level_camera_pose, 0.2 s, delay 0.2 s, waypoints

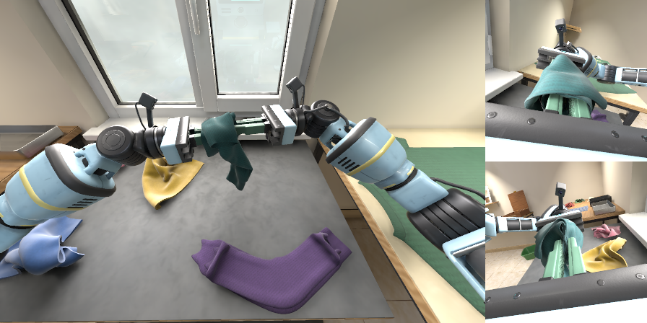R -14 199 329, -98 0 -18, -18 1 98, 8. L -43 199 310, 98 -5 19, 19 -1 -98, 10. Base. Head 0 43. Camera 608, 0 68 73, 100 0 0
R497550332402500482482501598008 L489550327598495519519499402010 B500500500 E500500

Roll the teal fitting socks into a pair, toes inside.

R496550331402500481481501598000 L489550328598495520520498402012 B499500500
